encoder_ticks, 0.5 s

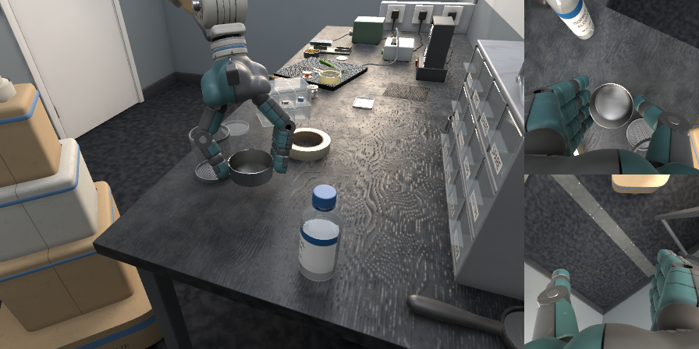R joints 57 16 61 18 -116 -81, 662 -241 297, 0 0 -100, 0 100 0, 156, tips 0 -96 181, 43 93 184, 14 93 184, -14 93 184, -43 93 184. L joints -2 43 93 -137 67 -106, 479 492 80, 39 -2 -92, -28 -96 -10, 77, tips 0 52 180, 43 -50 184, 14 -50 184, -14 -50 184, -43 -50 184. Torso joints 614. Camera 952 325 402, -76 31 -58, 40 92 -3
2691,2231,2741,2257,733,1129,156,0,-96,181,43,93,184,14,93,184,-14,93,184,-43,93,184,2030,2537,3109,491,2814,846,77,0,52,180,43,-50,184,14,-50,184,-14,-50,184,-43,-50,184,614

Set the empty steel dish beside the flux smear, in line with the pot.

2691,2230,2742,2256,733,1129,156,0,-96,181,43,93,184,14,93,184,-14,93,184,-43,93,184,2044,2417,3170,442,2892,688,62,0,50,180,43,-49,184,14,-49,184,-14,-49,184,-43,-49,184,614
